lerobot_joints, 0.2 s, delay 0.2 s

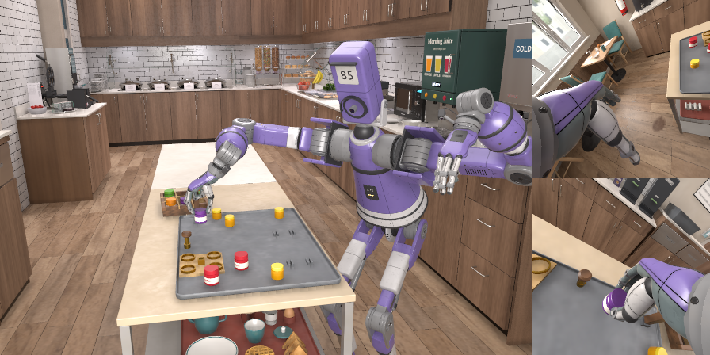R joints 140 65 -110 105 59 -85 93, 555 -378 106, 0 0 -100, 64 -77 0, 33, tips 15 22 124, 24 70 125, 6 70 126, -10 43 56. L joints 150 93 -72 118 94 -97 26, 389 392 300, 0 0 -100, -100 0 0, 96, tips 15 12 123, 21 -106 124, 4 -106 125, -13 -107 122. Torso joints 326. Base. Camera 1536 770 632, -73 -63 -27, -65 76 -2
{"right_j1.pos": 140.3, "right_j2.pos": 65.1, "right_j3.pos": -109.6, "right_j4.pos": 105.5, "right_j5.pos": 58.6, "right_j6.pos": -85.2, "right_j7.pos": 92.6, "right_grip.pos": 35, "right_thumb_x.pos": 15.3, "right_thumb_y.pos": 22.0, "right_thumb_z.pos": 124.3, "right_index_x.pos": 24.3, "right_index_y.pos": 70.4, "right_index_z.pos": 125.4, "right_middle_x.pos": 6.3, "right_middle_y.pos": 70.4, "right_middle_z.pos": 125.5, "right_ring_x.pos": -10.1, "right_ring_y.pos": 42.6, "right_ring_z.pos": 56.5, "left_j1.pos": 149.8, "left_j2.pos": 92.9, "left_j3.pos": -71.7, "left_j4.pos": 118.4, "left_j5.pos": 94.3, "left_j6.pos": -96.7, "left_j7.pos": 25.9, "left_grip.pos": 100, "left_thumb_x.pos": 15.0, "left_thumb_y.pos": 12.0, "left_thumb_z.pos": 123.1, "left_index_x.pos": 21.1, "left_index_y.pos": -105.7, "left_index_z.pos": 124.2, "left_middle_x.pos": 4.0, "left_middle_y.pos": -106.2, "left_middle_z.pos": 125.3, "left_ring_x.pos": -12.5, "left_ring_y.pos": -106.9, "left_ring_z.pos": 121.5, "t1.pos": 325.7, "forward.pos": 0.0, "left.pos": 0.0, "turn_left.pos": 0.0}

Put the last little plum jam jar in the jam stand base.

{"right_j1.pos": 142.6, "right_j2.pos": 73.3, "right_j3.pos": -110.9, "right_j4.pos": 96.6, "right_j5.pos": 58.5, "right_j6.pos": -80.9, "right_j7.pos": 82.6, "right_grip.pos": 19, "right_thumb_x.pos": 17.2, "right_thumb_y.pos": 42.0, "right_thumb_z.pos": 119.2, "right_index_x.pos": 22.8, "right_index_y.pos": 60.0, "right_index_z.pos": 123.2, "right_middle_x.pos": 6.0, "right_middle_y.pos": 59.9, "right_middle_z.pos": 122.3, "right_ring_x.pos": -10.0, "right_ring_y.pos": 42.1, "right_ring_z.pos": 56.7, "left_j1.pos": 149.8, "left_j2.pos": 92.9, "left_j3.pos": -71.7, "left_j4.pos": 118.4, "left_j5.pos": 94.2, "left_j6.pos": -96.7, "left_j7.pos": 25.9, "left_grip.pos": 100, "left_thumb_x.pos": 15.0, "left_thumb_y.pos": 12.0, "left_thumb_z.pos": 123.1, "left_index_x.pos": 21.1, "left_index_y.pos": -105.7, "left_index_z.pos": 124.2, "left_middle_x.pos": 4.0, "left_middle_y.pos": -106.2, "left_middle_z.pos": 125.3, "left_ring_x.pos": -12.5, "left_ring_y.pos": -106.9, "left_ring_z.pos": 121.5, "t1.pos": 325.9, "forward.pos": -0.1, "left.pos": -0.1, "turn_left.pos": 0.0}
